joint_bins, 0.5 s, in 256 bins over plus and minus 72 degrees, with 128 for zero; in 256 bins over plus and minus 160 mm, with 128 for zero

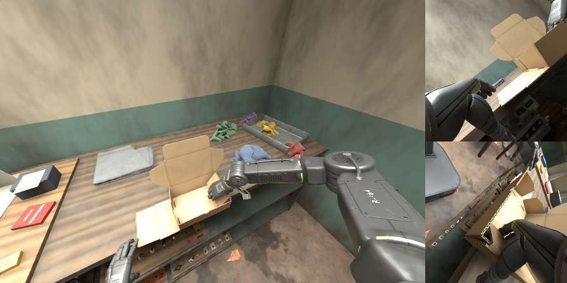R joints 79 46 -106 104 70 -43 -37, 500 -146 830, 37 -28 -89, -3 95 -31, 80, tips 13 -7 103, 17 83 105, 4 89 105, -11 90 102, -24 88 86. L joints -36 41 -26 130 -67 -42 94, 344 198 816, 62 -5 -78, -79 -5 -62, 81, tips 13 11 103, 18 -89 104, 3 -90 105, -10 -90 102, -24 -88 86. Torso joints 727. Base. Head -13 36. Camera 135 -18 1413, 79 -18 -59, -22 -97 0

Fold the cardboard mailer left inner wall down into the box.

128 128 128 128 128 128 128 249 128 128 128 128 129 128 128 128 128 128 128 128 128 128 128 134 128 128 114 131 144 150 255 128 128 128 128 128 128 128 128 128 128 128 128 128 128 128 128 128 128 128 128 128
